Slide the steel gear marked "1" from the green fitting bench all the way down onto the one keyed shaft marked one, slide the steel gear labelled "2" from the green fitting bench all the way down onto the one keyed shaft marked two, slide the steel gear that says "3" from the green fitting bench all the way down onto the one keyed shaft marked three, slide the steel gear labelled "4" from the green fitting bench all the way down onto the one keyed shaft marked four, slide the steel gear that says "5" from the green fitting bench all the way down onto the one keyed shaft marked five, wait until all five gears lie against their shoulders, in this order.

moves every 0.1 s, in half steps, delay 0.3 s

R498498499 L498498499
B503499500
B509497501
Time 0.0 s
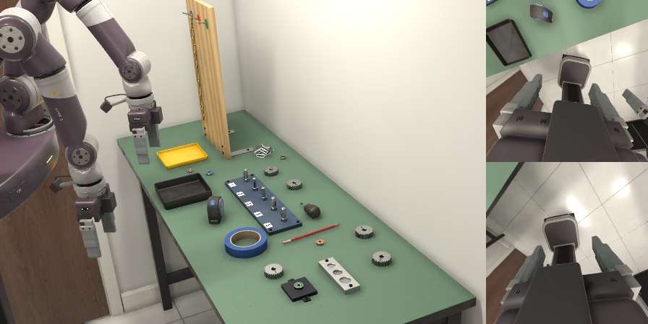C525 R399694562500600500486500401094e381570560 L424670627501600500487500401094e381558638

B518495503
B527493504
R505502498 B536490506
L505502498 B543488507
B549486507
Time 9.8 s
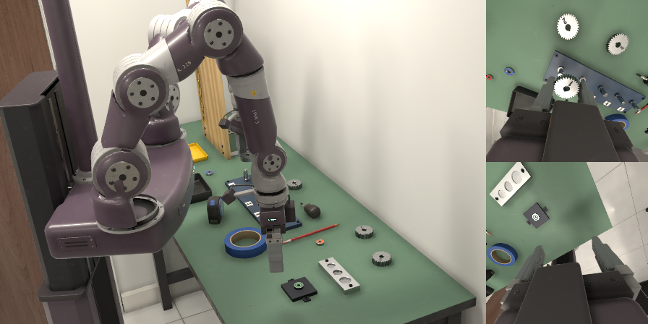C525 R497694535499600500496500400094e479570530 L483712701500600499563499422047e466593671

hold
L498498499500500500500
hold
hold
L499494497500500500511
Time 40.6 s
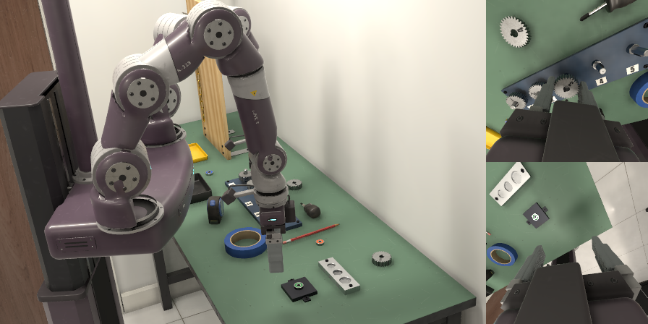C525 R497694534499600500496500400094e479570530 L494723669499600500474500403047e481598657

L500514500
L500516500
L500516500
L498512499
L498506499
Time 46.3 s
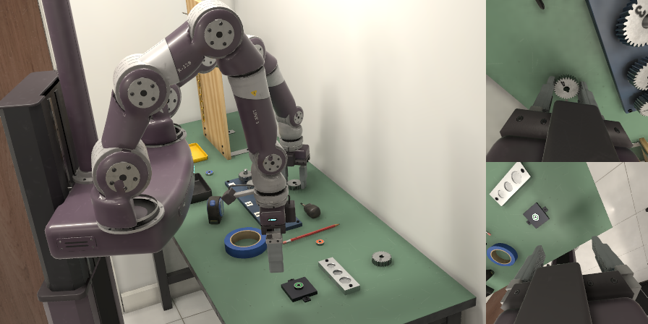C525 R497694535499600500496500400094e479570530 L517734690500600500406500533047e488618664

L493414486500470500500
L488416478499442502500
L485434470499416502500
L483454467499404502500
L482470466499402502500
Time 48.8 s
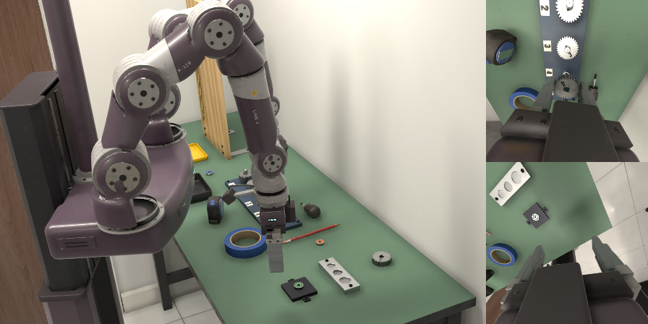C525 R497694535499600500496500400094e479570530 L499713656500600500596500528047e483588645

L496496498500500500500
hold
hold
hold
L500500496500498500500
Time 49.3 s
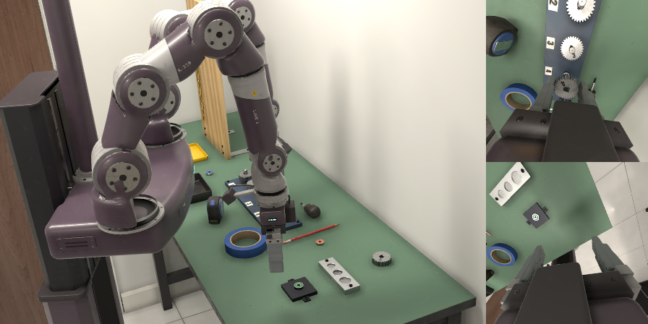C525 R497694535499600500496500400094e479570530 L499714655500600500593500537047e484590645

L500504494500496500500
L499510493500496500500
L499512493500496500500
L500512494500494500500
L500512494
L499512493501496498500
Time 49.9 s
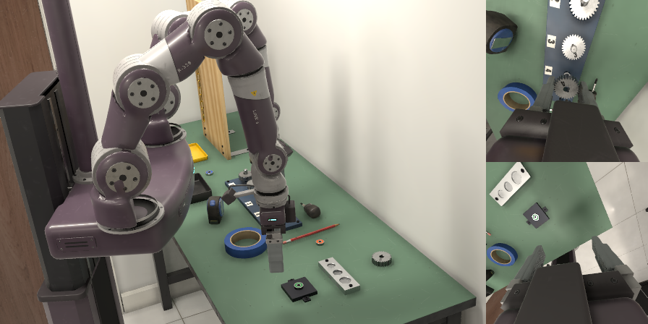C525 R497694535499600500496500400094e479570530 L499716654500600500592500539047e485591645

L500510496501494498500
L499508497
L499506497
L499504497
L499502497
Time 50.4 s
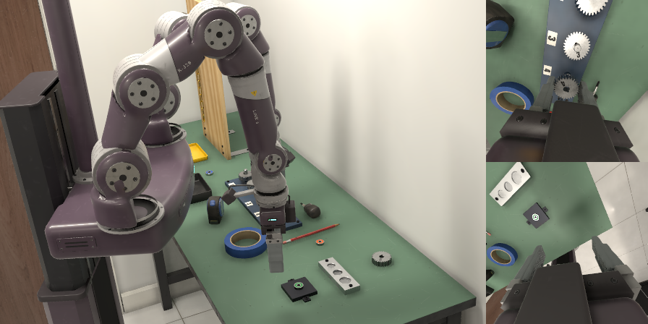C525 R497694535499600500496500400094e479570530 L500720653500600500590500544047e487595645

L496502498
hold
L496500498
hold
hold
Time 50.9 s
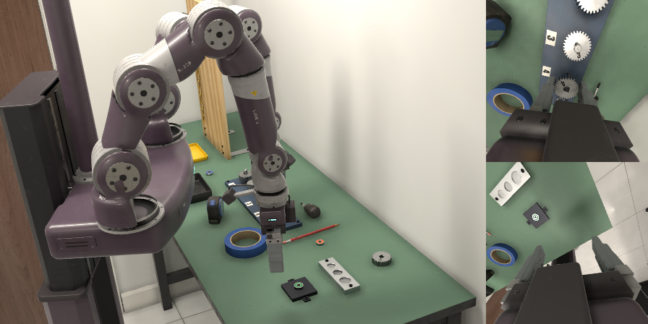C525 R497694535499600500496500400094e479570530 L500722653500600500590500544047e487596646

hold
L496498498
L496502498
L496508498
L496510498
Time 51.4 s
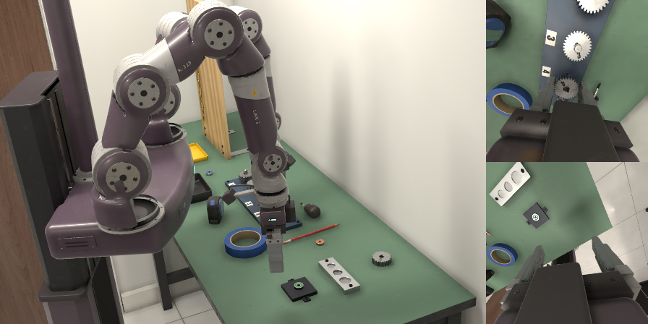C525 R497694535499600500496500400094e479570530 L500723653500600500590500544047e487597646

L496512498
L496512498
L496514498
L496514498
L496512498
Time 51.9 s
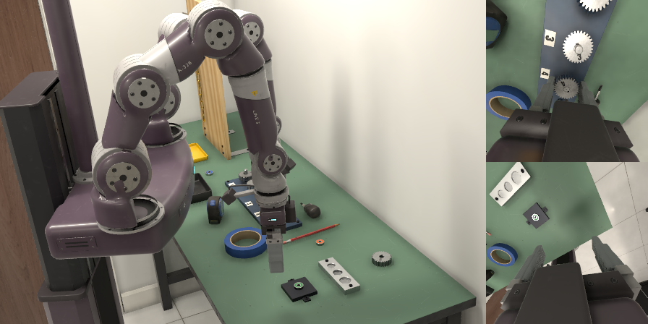C525 R497694535499600500496500400094e479570530 L500726653500600500590500543047e488599646

L496510498
L496506498
hold
hold
hold
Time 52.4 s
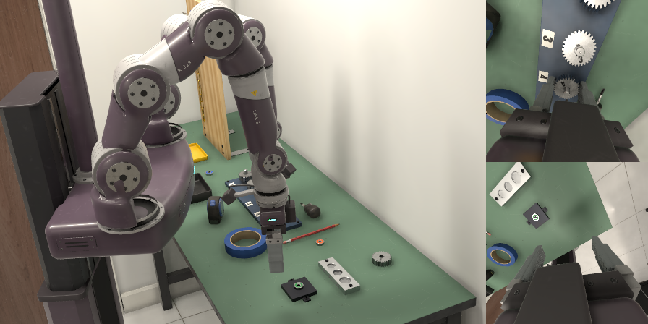C525 R497694535499600500496500400094e479570530 L500729653501600500590500543047e489603647

L496502498499498502515
L496500498
L500496500
L499492497
L499482497
L501466498501502498500
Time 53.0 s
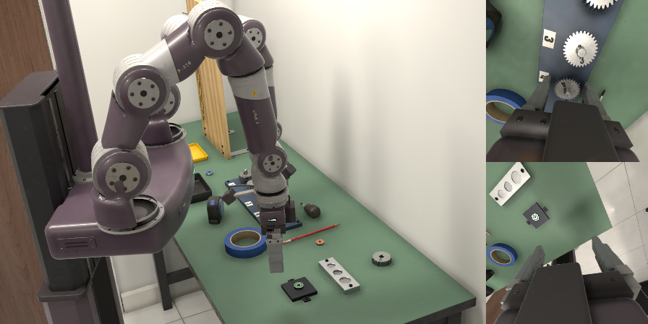C525 R497694535499600500496500400094e479570530 L500729653500600500590500544062e489603647

L503436497501504498500
L506414490500512500500
L523422471499536502500
L542444451499562502500
L557470437499580502500
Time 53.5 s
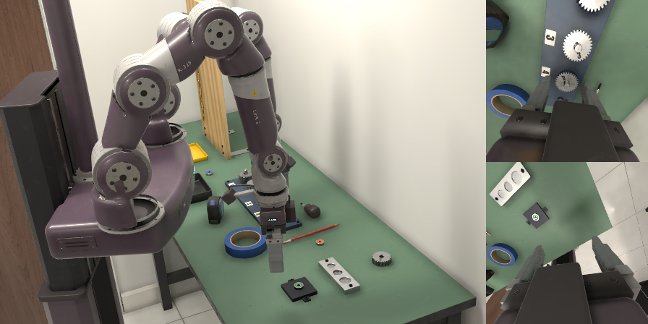C525 R497694535499600500496500400094e479570530 L500721653501600500590499543062e487595645

L561490432499588502500
L563498431498590499500
L562498429498592499500
L563498427498592499500
L561500428498592499500
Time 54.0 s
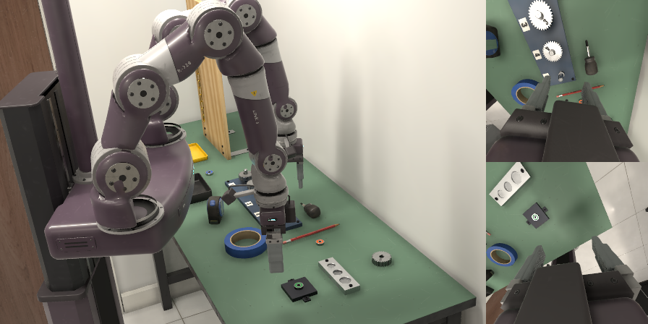C525 R497694534499600500496500400094e479570530 L512709640499600501599501486062e489586632

L562500429498592499500
L564500429497590501500
L564500429496590500500
L562500429496592498500
L563498427499592497500
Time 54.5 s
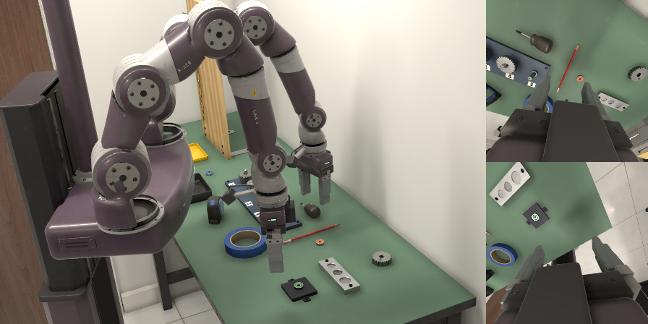C525 R497694534500600500496500400094e479570530 L529709620499600501553501415062e497590617

L565498427498592499500
L564500429498590499500
L563504431498590499500
L557518435498590499500
L551538441496588498500
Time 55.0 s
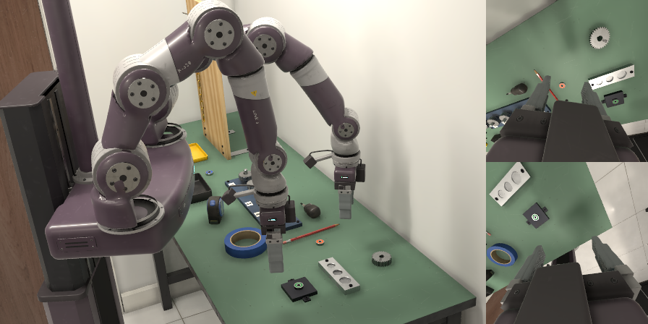C525 R497694534500600500496500400094e479569530 L547708601499600501470500405062e503598605

L537556459496572498500
L520566478499552497500
L506554490499530497500
L500536496499516497500
L497518501
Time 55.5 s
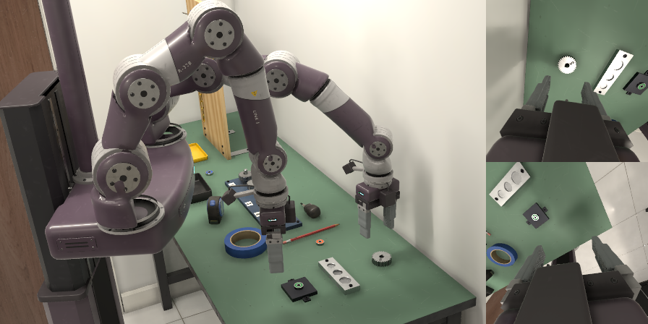C525 R497694534500600500496500400094e479569530 L562716585498600500410499455062e509616596

hold
hold
hold
hold
hold
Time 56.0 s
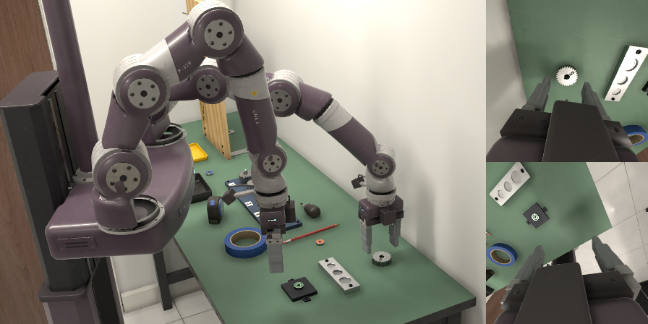C525 R497694534499600500496500400094e479569530 L563725584499600500405499470062e509625596

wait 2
L499498502
hold
L497498501
hold
L498500499500502500500
L499506497500504500500
L500514494500506500500
L500528494500506500500
